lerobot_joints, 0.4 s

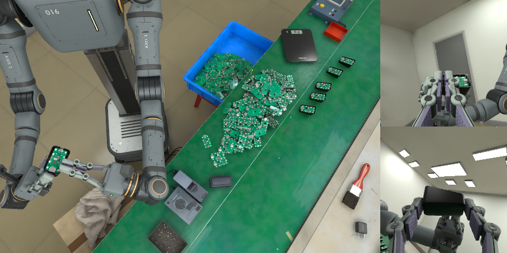R joints 33 4 64 133 -96 -108, 550 -74 488, -15 76 63, 90 -15 40, 66. L joints 51 -5 47 114 -103 94, 568 -25 511, -34 -85 41, -94 30 -16, 2. Torso joints 809. Camera 763 239 1135, -37 7 -93, 17 99 1
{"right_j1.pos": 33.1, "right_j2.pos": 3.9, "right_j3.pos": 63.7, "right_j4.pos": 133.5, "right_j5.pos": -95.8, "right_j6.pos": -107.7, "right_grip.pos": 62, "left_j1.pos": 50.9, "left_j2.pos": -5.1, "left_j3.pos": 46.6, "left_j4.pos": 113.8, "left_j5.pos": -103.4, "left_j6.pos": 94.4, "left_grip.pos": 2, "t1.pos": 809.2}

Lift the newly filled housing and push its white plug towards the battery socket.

{"right_j1.pos": 33.1, "right_j2.pos": 3.8, "right_j3.pos": 63.6, "right_j4.pos": 133.6, "right_j5.pos": -95.9, "right_j6.pos": -107.8, "right_grip.pos": 53, "left_j1.pos": 51.2, "left_j2.pos": -5.5, "left_j3.pos": 42.3, "left_j4.pos": 117.6, "left_j5.pos": -104.5, "left_j6.pos": 91.9, "left_grip.pos": 0, "t1.pos": 809.2}
